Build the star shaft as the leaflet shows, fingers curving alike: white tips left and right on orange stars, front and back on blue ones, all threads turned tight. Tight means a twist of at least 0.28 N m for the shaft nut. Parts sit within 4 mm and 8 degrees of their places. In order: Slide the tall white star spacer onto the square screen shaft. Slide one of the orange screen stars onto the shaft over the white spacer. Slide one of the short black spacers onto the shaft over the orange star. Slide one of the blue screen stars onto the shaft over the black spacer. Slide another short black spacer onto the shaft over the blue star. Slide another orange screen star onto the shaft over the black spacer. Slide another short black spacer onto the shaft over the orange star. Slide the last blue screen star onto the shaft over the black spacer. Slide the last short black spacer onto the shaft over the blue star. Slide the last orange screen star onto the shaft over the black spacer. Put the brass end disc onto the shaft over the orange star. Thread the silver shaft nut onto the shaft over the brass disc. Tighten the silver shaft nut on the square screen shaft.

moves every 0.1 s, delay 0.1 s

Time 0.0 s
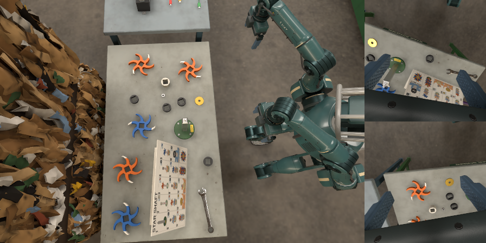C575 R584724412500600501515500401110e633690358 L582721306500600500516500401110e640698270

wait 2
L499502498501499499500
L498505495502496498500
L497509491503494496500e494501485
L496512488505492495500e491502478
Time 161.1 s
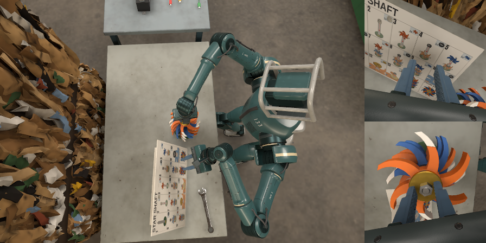C575 R508780330501600500597499523029e548708392 L505756272430570485479500598031e571734213

R500500501500447501500
R500501500499446501500
R500500500499446500500
R500500501500446500500
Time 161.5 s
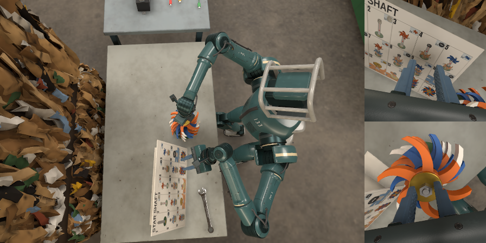C575 R508780330500600500541500591029e542716397 L505756272430570485479500598031e571734213

R500500500500447501500e494510504
R500500500499447501500
R500500500499446500500
R500501500500446500500
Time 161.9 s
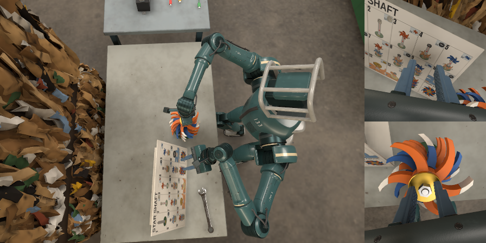C575 R508780330500600500464500593029e539721399 L505756272430570485479500598031e571734213

R500500500500446500500
R500500500499446500500e496508502
R500500500499447500500
R500500500499447501500
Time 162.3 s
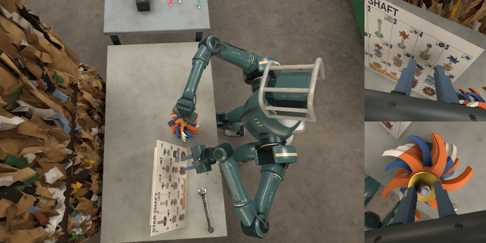C575 R508780330501600500412501547029e537725399 L505756272430570485479500598031e571734213

R500500500499446501500
R500500501500446500500
R500501500500447500500
R500501500499446500500e497507500
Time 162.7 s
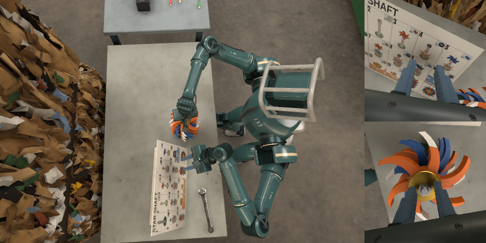C575 R508780330500600500408500460029e535731400 L505756272430570485479500598031e571734213

R500500500499446500500
R500500500500447501500
R500500500500447501500
R500500500500446500500
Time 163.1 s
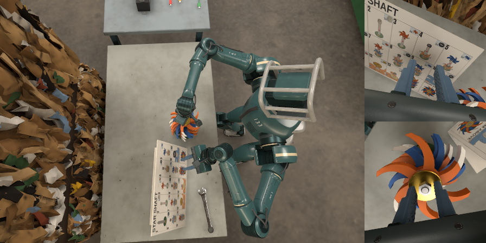C575 R508780330500600500465500406029e533734400 L505756272430570485479500598031e571734213

R500500500499450500500
R500500500499468500500
hold
hold
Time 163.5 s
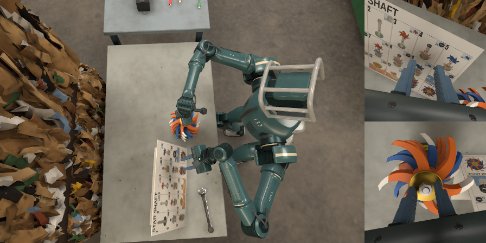C575 R508780330500600500523499403029e532737401 L505756272430570485479500598031e571734213

R500500500501500500471
hold
hold
hold
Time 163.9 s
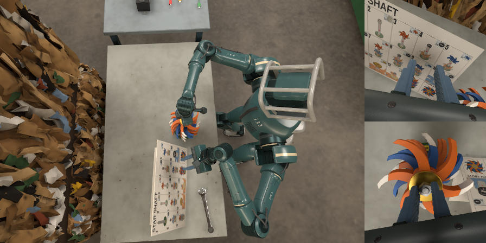C575 R509780330500600500524500403018e532737400 L505756272430570485479500598031e571734213

R500500501500504500500
R500500501500523500500
R500500501500543500500e503491502
R500500501500552500500
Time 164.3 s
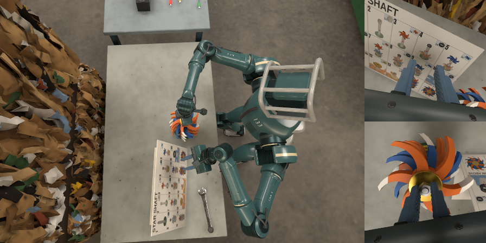C575 R509780330500600500510500400018e533736400 L505756272430570485479500598031e571734213

R500500501501554500500
R500500501501554499500
R500500500501554499500
R499500500501554499500e505488499
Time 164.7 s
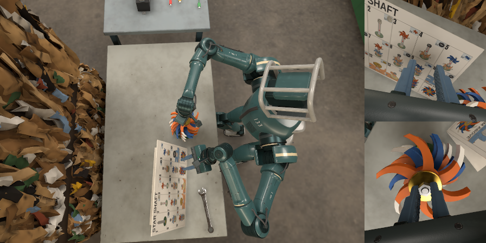C575 R509780330500600500429500429018e534732401 L505756272430570485479500598031e571734213

R499499500501554499500
R499499500501554500500
R499499500501554500500
R499499500501554499500
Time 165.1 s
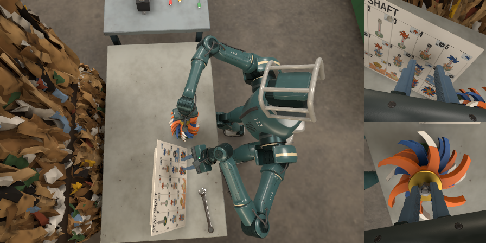C575 R509780330500600499400500502018e536727400 L505756272430570485479500598031e571734213

R499499500501554499500
R499499499501554499500e507486496
R498499499501554499500
R498499499501555500500
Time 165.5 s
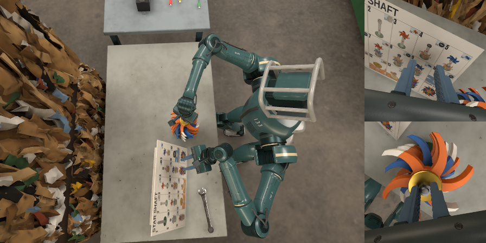C575 R509780330500600500432500573018e539722399 L505756272430570485479500598031e571734213

R498499500501554500500
R498499500500555500500
R498499500501555500500
R498499500501555500500e510485493
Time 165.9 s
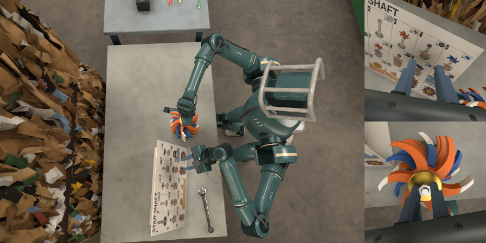C575 R509780330501600500505500600018e541717397 L505756272430570485479500598031e571734213

R498499500501554500500
R498499500501554500500
R498499500501555500500
R498499500501555500500
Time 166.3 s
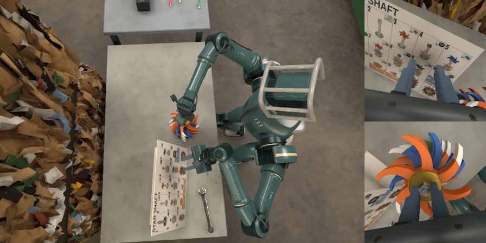C575 R509780330501600499568500573018e544713395 L505756272430570485479500598031e571734213

R498499500501555500500
R499499500501555499500e513485487
R499499500501551499500
R499499500501532499500
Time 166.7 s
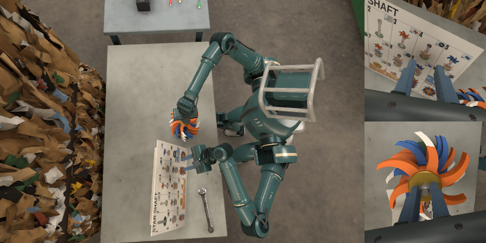C575 R509780330500600499600500502018e549707391 L505756272430570485479500598031e571734213

R499499500501513500500
hold
hold
hold
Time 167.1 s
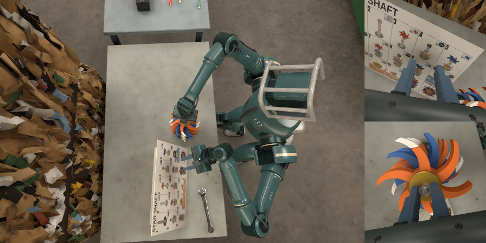C575 R509780330500600500597500476018e551705389 L505756272430570485479500598031e571734213

R499500500500503500510
hold
hold
hold
R501500500500497500500
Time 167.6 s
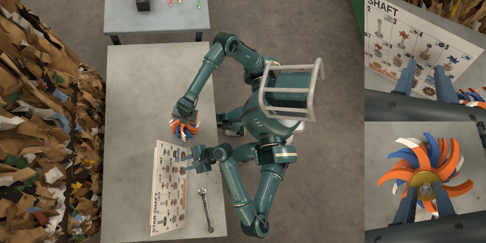C575 R508780330500600500596500474028e551705389 L505756272430570485479500598031e571734213

R500500500500481500500
R500501500500464500500
R500500500499455500500
R500500500499453500500
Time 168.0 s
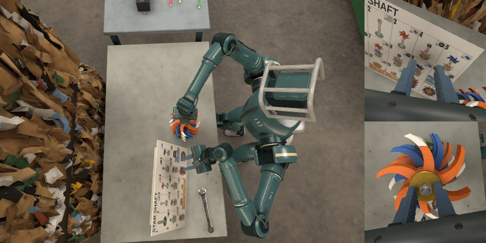C575 R508780330500600500600500501028e549707391 L505756272430570485479500598031e571734213

R500500500500454500500
R500500500500457501500
R500500500499473500500
hold
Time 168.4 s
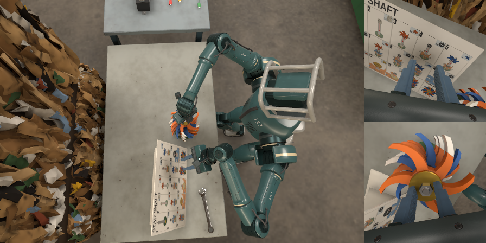C575 R508780330500600500577500564028e545712394 L505756272430570485479500598031e571734213

R500500500500499500500
R500500500500500501471
R500500500
hold
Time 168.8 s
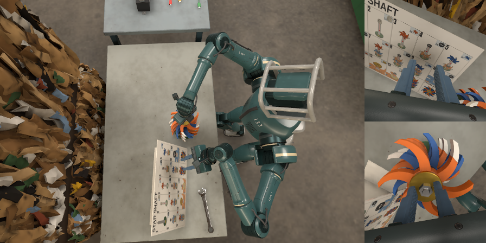C575 R509780330500600500571500570020e544713395 L505756272430570485479500598031e571734213

hold
R499500499500502500500
R499500499500508500500
R499500499500513500500
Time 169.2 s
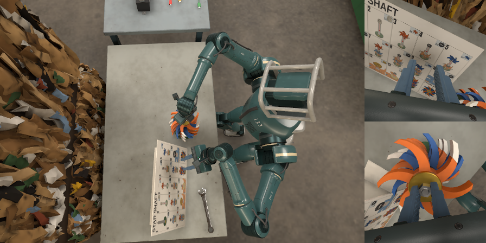C575 R509780330500600500573500569019e544713395 L505756272430570485479500598031e571734213

R499500499500512500500
hold
hold
R499500499500503500515
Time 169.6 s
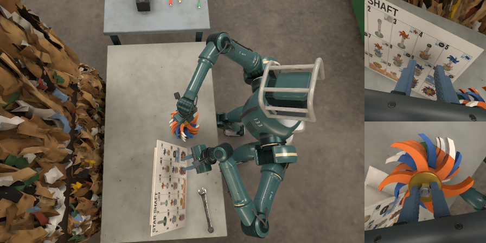C575 R509780330500600500578500563019e545712395 L505756272430570485479500598031e571734213

hold
hold
hold
R500498500
